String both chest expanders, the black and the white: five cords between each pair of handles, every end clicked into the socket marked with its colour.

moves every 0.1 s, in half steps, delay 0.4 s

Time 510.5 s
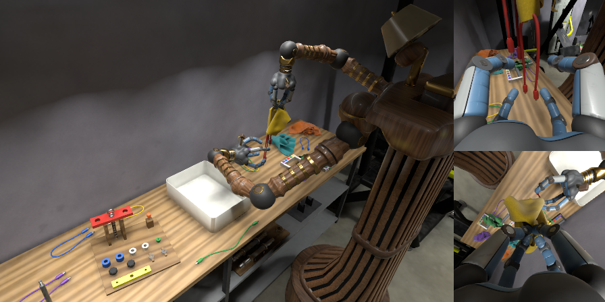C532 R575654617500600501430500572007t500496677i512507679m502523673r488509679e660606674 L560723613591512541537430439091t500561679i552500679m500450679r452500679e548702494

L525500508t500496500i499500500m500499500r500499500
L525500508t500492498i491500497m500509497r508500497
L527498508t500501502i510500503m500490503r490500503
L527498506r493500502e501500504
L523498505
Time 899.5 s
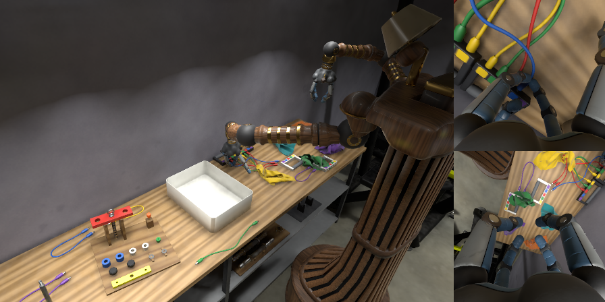C532 R644664673500600500459500591044t500468678i531500679m500531678r468500679e742610705 L523781662508599508571500429163t500648655i508500678m500466632r489500679e533668561

Li492491495r514491491
Li489488493r517488490
Li486488490
Li485491490r517491490
Li484495489r517495490
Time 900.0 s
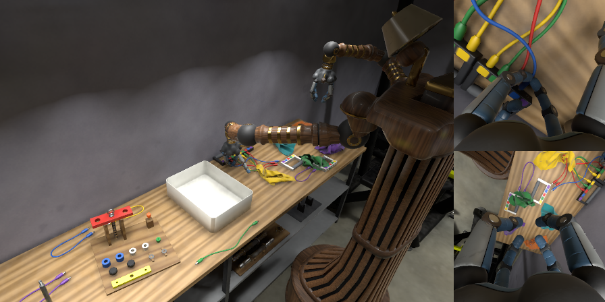C532 R644664673500600500459500591044t500468678i531500679m500531678r468500679e742610705 L522781663508599507570500429163t500648655i509504678m500466632r489504679e534669563

Lr516495490
hold
Li484494490
L497498505r516493490
hold
hold
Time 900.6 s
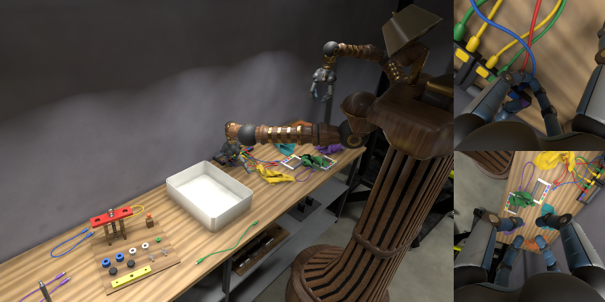C532 R644664673500600500459500591044t500468678i531500679m500531678r468500679e742610705 L522781662508599507570500429163t500648655i509503677m500466632r490503679e534669563

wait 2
L493498509
L488498512
L486498514
L486498514
L488498512
hold
L489498508
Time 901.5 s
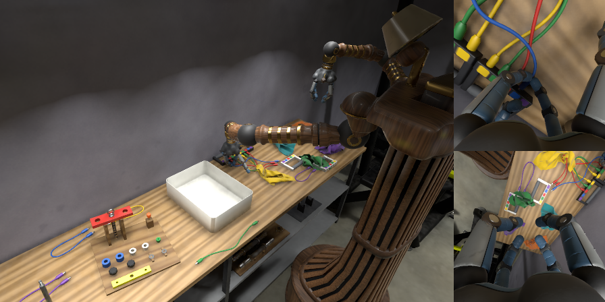C532 R644664673500600500459500591044t500468678i531500679m500531678r468500679e742610705 L522781663508599507570499428163t500648655i509505677m500466632r490506679e534669564

hold
L489498508
L485498510
L482498515
L480500517
L480500517e509500523
